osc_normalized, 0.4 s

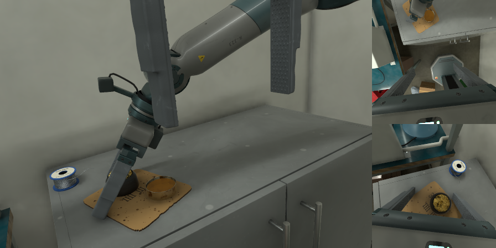R 672 256 17, 24 50 -83, 90 -43 0, 124. L 382 175 231, 0 0 -100, 0 -100 0, 128. Camera 196 329 286, 83 -46 -32, -51 -85 -10

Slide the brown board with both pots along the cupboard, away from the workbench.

[0.062, -0.444, 0.001, 0.000, 0.000, 0.000, -0.94, 0.001, -0.001, 0.000, 0.000, 0.000, 0.000, -1.00]
